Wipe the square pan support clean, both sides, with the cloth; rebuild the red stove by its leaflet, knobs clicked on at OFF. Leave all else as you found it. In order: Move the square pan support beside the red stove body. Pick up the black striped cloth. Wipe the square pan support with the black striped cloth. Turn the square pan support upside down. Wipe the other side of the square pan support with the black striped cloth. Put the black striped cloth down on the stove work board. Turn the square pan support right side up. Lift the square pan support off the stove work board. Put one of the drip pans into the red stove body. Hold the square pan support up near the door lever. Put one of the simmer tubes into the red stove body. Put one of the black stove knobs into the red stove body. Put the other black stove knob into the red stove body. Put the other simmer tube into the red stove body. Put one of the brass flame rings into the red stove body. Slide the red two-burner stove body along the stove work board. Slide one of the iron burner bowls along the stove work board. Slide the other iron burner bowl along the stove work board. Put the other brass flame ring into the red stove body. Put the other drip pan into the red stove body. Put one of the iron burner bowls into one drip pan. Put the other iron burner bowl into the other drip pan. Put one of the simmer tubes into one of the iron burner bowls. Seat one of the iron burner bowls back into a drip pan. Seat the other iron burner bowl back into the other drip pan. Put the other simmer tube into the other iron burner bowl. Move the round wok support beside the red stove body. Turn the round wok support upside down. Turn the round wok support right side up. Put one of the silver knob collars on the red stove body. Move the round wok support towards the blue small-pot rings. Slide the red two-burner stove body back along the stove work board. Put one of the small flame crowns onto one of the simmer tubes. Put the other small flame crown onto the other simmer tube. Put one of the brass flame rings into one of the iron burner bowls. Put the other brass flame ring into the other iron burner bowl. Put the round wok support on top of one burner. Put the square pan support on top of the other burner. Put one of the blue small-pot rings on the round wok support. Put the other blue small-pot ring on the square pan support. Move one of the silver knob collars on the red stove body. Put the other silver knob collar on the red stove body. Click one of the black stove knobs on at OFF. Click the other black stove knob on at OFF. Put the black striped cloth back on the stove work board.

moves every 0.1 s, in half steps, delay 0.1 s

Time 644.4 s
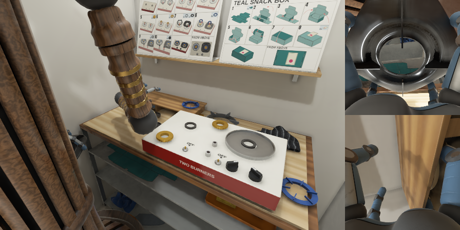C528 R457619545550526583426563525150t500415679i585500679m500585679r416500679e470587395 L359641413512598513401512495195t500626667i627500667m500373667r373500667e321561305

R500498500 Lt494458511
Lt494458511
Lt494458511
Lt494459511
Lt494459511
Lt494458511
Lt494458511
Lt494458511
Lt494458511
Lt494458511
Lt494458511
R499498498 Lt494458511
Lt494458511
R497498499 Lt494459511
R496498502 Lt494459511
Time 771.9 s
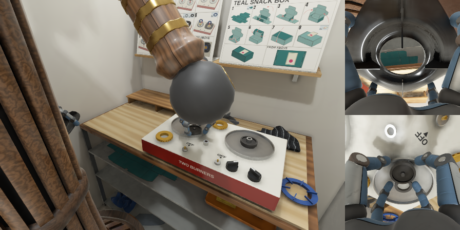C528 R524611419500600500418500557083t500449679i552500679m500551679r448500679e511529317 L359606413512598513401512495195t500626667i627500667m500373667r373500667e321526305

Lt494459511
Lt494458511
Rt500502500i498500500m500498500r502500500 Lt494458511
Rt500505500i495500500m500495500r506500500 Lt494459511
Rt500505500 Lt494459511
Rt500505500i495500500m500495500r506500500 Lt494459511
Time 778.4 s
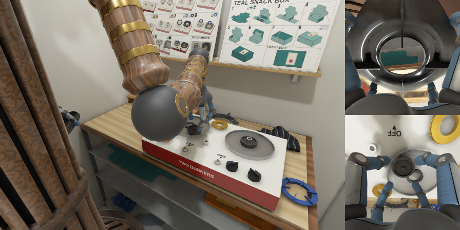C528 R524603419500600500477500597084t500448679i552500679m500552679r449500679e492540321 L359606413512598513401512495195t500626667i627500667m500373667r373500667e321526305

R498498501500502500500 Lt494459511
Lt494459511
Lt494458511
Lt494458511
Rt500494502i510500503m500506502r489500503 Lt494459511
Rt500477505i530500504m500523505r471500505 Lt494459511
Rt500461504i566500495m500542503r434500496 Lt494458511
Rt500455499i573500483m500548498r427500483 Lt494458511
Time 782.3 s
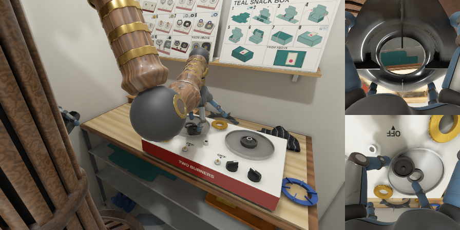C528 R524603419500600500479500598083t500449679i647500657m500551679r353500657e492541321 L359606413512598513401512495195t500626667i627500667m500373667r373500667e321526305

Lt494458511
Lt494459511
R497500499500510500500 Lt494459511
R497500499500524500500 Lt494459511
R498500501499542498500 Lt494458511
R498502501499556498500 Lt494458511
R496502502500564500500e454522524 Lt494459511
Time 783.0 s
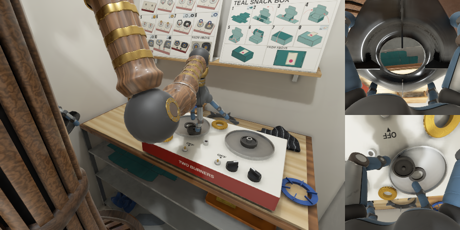C528 R524603419500600500497500600083t500449679i646500657m500552679r353500657e487543323 L359606413512598513401512495195t500626667i627500667m500373667r373500667e321526305

R496500500500568500500 Lt494459511r563500512
R497500499500568500500 Lt494459511
R498502501500568500500 Lt494458511
R498502501498568501500 Lt494458511
R497502499498568501500 Lt494458511
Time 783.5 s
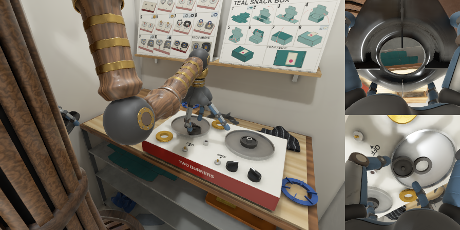C528 R524604419500600500557500582083t500449679i646500657m500552679r353500657e474549329 L359606413512598513401512495195t500626667i627500667m500373668r373500667e321526305

R498502501499568498500e473510518 Lt494459511
R498500501499564498500 Lt494459511
R497500499500552500500 Lt494458511
R497500499500538500500 Lt494458511
R498504501500520500500 Lt494458511m500565513
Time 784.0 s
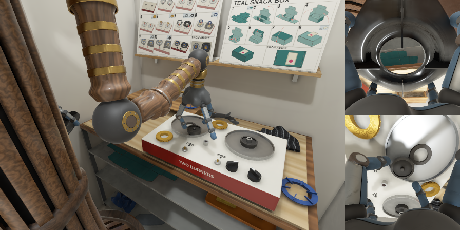C528 R524605419500600500594500535083t500449679i646500657m500552679r353500657e466552335 L359606413512598513401512495195t500626667i627500667m500373668r373500667e321526305

R498508501500506500500 Lt494459511
R499514498 Lt494459511
R499520498 Lt494458511r562499512
R499522498 Lt494458511
R497522499 Lt494458511r563499512
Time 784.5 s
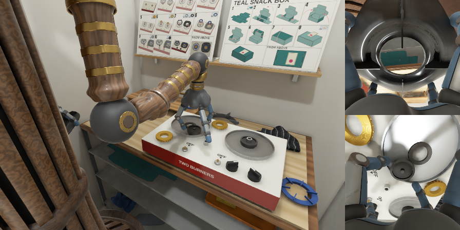C528 R524608419500600500597500526083t500449679i646500657m500552679r353500657e465552335 L359606413512598513401512495195t500626667i627500667m500373668r373500667e321526305

R498518501500500500500 Lt494459511
R498512501t500501500m500498500 Lt494459511
R498506501t500505500m500495500 Lt494459511
Lt494458511
Rt500505500m500495500 Lt494458511
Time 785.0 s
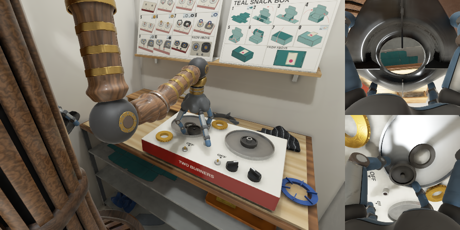C528 R524612419500600500597500526080t500450679i646500657m500550679r353500657e464552335 L359606413512598513401512495195t500626667i627500667m500373668r373500667e321526305

Rt500505500m500495500 Lt494459511
Rt500505500m500495500 Lt494459511
Rt500505500m500495500 Lt494458511
Rt500505500m500495500 Lt494458511
Rt500499500m500499500 Lt494459511
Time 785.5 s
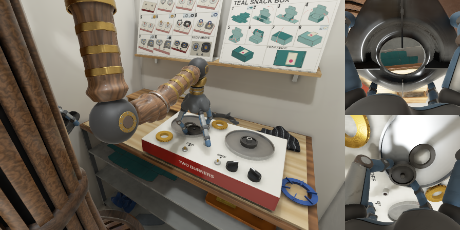C528 R524612419500600500597500526065t500458679i646500657m500542679r353500657e464552335 L359606413512598513401512495195t500626667i627500667m500373667r373500667e321526305

Rt500505498i498500502m500492497r502500502 Lt494459511
Rt500511496i493500506m500484494r507500506 Lt494458511
Rt500516493i493500506m500477490r507500506 Lt494458511
Ri492500506m500478491r508500506 Lt494459511
Rt500515494i492500506m500477491r508500506 Lt494459511i433500513
Ri492500506r508500506 Lt494458511
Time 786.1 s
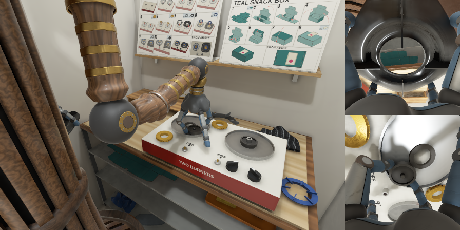C528 R524613419500600500597500526061t500460678i639500663m500541678r361500663e464552335 L359606413512598513401512495195t500626667i627500667m500373667r373500667e321526305

R500494500i492500505r508500505 Lt494458511
R500488500i492500505r508500505 Lt494458511
R497478499i492500505r508500505 Lt494459511
R497472499i492500505r508500505 Lt494459511
R499474498i492500504r508500504 Lt494458511
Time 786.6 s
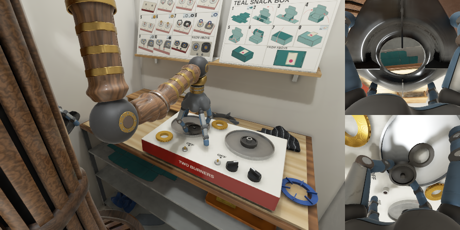C528 R524610419500600500597500526061t500460678i627500672m500541679r373500671e464552335 L359606413512598513401512495195t500626667i627500667m500373668r373500667e321526305

R498480501 Lt494458511
R497488504r504500502 Lt494458511
R497496511i496500501r504500502 Lt494459511
R494500519 Lt494459511
R492500529 Lt494458511
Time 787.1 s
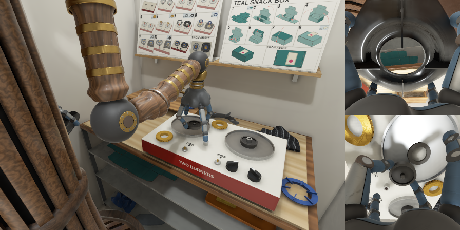C528 R524606420500600500597500526061t500460678i618500676m500541679r382500676e464553337 L359606413512598513401512495195t500626667i627500667m500373668r373500667e321526305

R492498538 Lt494458511
R490498541 Lt494458511
R489498539 Lt494459511
R491498536 Lt494459511
R492498529 Lt494458511
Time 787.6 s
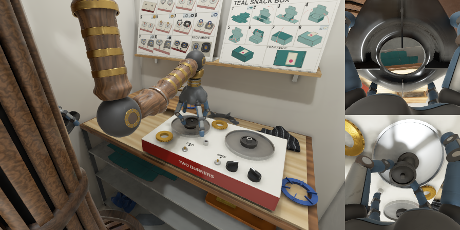C528 R522607430500600499597500526061t500460678i615500677m500541679r384500677e464555345 L359606413512598513401512495195t500626667i627500667m500373668r373500667e321526305

R495498516 Lt494458511
R496498506 Lt494458511
Lt494459511
Lt494459511
Lt494458511
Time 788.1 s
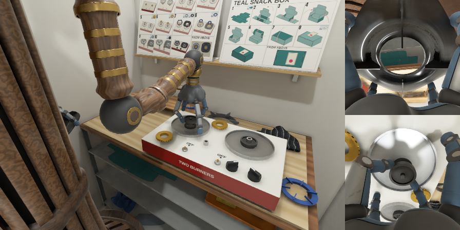C528 R521607434500600500597500526061t500460678i615500677m500541679r384500677e464555349 L359606413512598513401512495195t500626667i627500667m500373668r373500667e321526305

Lt494458511
R500500500 Lt494458511
R500504500 Lt494459511
R497512499e506498490 Lt494459511
R496518497 Lt494458511
R497518499 Lt494458511
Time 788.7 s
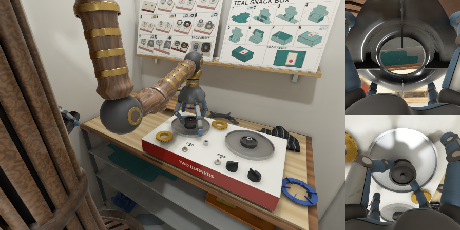C528 R521609434500600500597500526061t500460678i615500677m500541679r384500677e465555349 L359606413512598513401512495195t500626667i627500667m500373668r373500667e321526305

R499516498502500499500 Lt494458511
R499510498 Lt494459511
R499504498 Lt494459511
Lt494458511
Lt494458511i433499513
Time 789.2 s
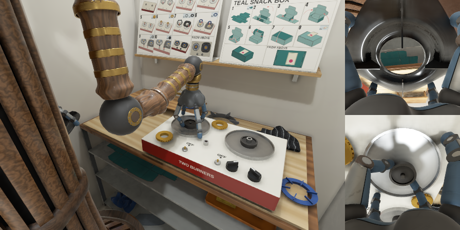C528 R521613434500600500597500526061t500460678i615500677m500541679r384500677e465555347 L359606413512598513401512495195t500626667i627500667m500373668r373500667e321526305

Lt494458511
Lt494459511
R498500501t500513495m499480492 Lt494459511m501565513
Rt500505498m500492497 Lt494459511
Rt500499500m500501500 Lt494458511
R499498498t500499500 Lt494458511
Rt500499500m500502500 Lt494459511
Rt500498500m500502500 Lt494459511
Rt500496500i504500498m500505500r496500498 Lt494459511
Rt500493500i515500493m500506500r484500491 Lt494458511
Ri522500487r483500490 Lt494458511
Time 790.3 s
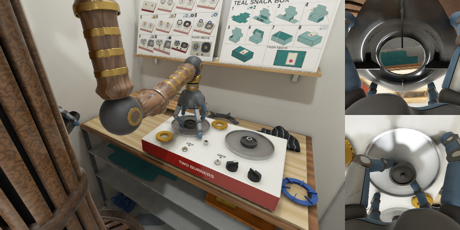C528 R521613434500600500597500526069t500456679i616500676m500545679r384500677e465555347 L359607413512598513401512495195t500626667i627500667m500373668r373500667e321526305

Ri519500488m500503500r484500490 Lt494459511
Ri514500490r485500490 Lt494459511
R497484499i509500494r488500491 Lt494459511
R497468499i507500495r492500493 Lt494458511
R500458500r496500496 Lt494458511
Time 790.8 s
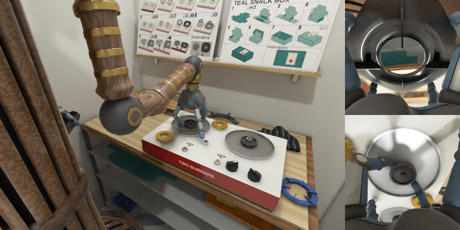C528 R520612434500600500596500526080t500450679i642500661m500549679r359500662e465555347 L359607413512598513401512495195t500626667i627500667m500373668r373500667e321526305

R499460498 Lt494459511
R500472496500496500500r498500499 Lt494459511
R503486489500490500500i501500499 Lt494459511
R509494478498480501500 Lt494458511
R514494466498468501500 Lt494458511
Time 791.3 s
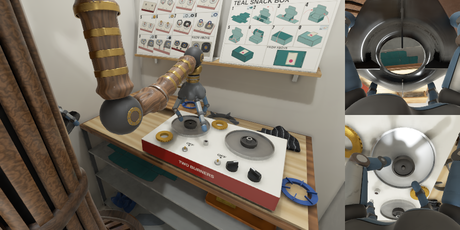C528 R521604433500600501595500530080t500450679i645500659m500549679r353500657e465555348 L359607413512598513401512495195t500626667i627500667m500373668r373500667e321526305

R517492455500458500500i502500498 Lt494459511
R521490449500450500500e521488449 Lt494459511
R522488446500446500500 Lt494459511
R523490443500446500500 Lt494458511
R519490450500452500500 Lt494458511
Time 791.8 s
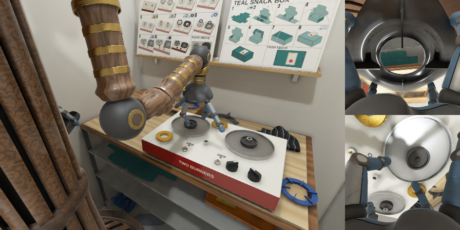C528 R526602421500600500576500565080t500450679i644500659m500549679r354500657e469552337 L359607413512598513401512495195t500626667i627500667m500373668r373500667e321526305

R517492458500460500500 Lt494459511
R512494471500472500500 Lt494459511
R506496481500482500500 Lt494459511
R503496492 Lt494458511
R501498497499498498500 Lt494458511
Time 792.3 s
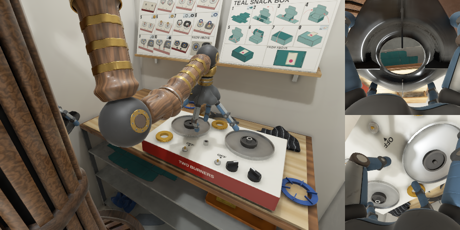C528 R530600411500600500549500587080t500450679i644500659m500550679r354500657e474548326 L359606413512598513401512495195t500626667i627500667m500373668r373500667e321526305

Lt494459511
R497500499500500500500 Lt494459511
Lt494459511
R498498501 Lt494458511
Rt500494502i499500500m500506502r504500503 Lt494458511
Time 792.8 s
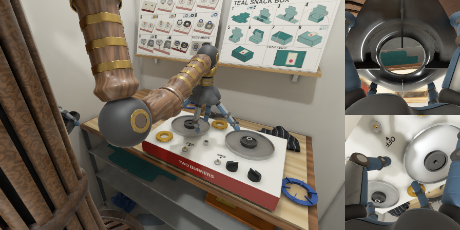C528 R531600411500600500548500587080t500450679i644500659m500550679r354500657e474548326 L359606413512598513401512495195t500626667i627500667m500373667r373500667e321526305

Rt500476505i489500508m500524504r514500510 Lt494459511
Rt500460504i477500515m500544503r526500517 Lt494459511
Rt500454499i473500514m500550498r529500517 Lt494459511
Rt500465495i481500507m500537495r523500511 Lt494458511
Rt500480495i490500502 Lt494458511
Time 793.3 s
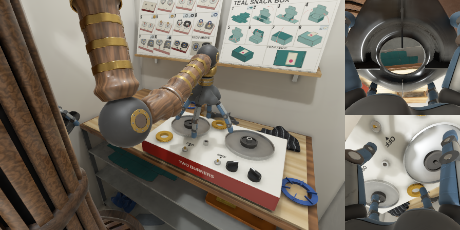C528 R531600411500600500549500587175t500403682i615500679m500598682r382500676e474548326 L359606413512598513401512495195t500626667i627500667m500373667r373500667e321526305

Rm500507498 Lt494459511
Lt494459511
Lt494459511
Rt500504500i498500500m500498500r502500500 Lt494458511
R498500496500496500500t500511500i493500500m500492500r508500500 Lt494458511
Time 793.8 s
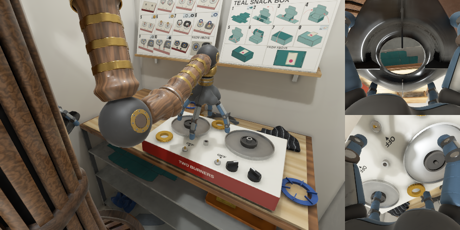C528 R531600411500600500549500587195t500390678i609500679m500610679r391500679e474548326 L359606413512598513401512495195t500626667i627500667m500373667r373500667e321526305

R499500494500492500500t500513500i488500500m500488500r513500500 Lt494459511
R501502488500484500500t500510500i489500500m500489500r512500500 Lt494459511
R503504483500476500500t500507500i489500500m500489500r512500500 Lt494459511
R504506478500468500500t500505500i489500500m500489500r512500500 Lt494458511
R505508475500462500500t500505500i489500500m500489500r512500500e528472454 Lt494458511
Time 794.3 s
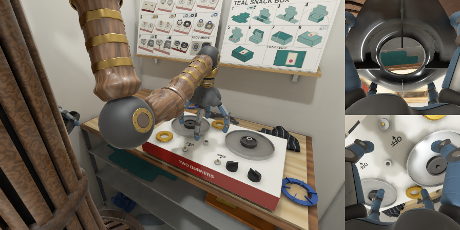C528 R531601408500600500535500594167t500406679i593500679m500593679r408500679e476546322 L359606413512598513401512495195t500626667i627500667m500373667r373500667e321526305

R506508472500458500500t500506500i489500500m500489500r512500500 Lt494459511
R506508472502458499500t500507500i489500500m500489500r512500500 Lt494459511
R506508472502460499500t500508500i489500500m500489500r512500500 Lt494459511
R504510473500462500500t500509500i488500500m500488500r512500500 Lt494458511
R502512479500470500500t500509500i488500500m500488500r512500500 Lt494458511
